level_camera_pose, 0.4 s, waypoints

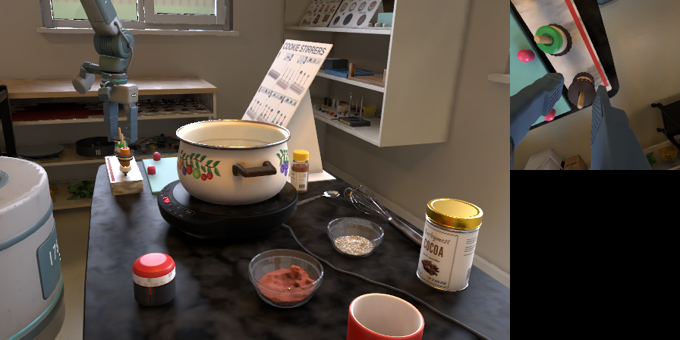R -374 302 1148, -9 100 3, -93 -9 35, 42. Base. Camera 397, 1 32 95, 100 -2 0
R406576537491600503407491535042 B500500500

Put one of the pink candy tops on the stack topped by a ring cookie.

R406565537491600503407491536042
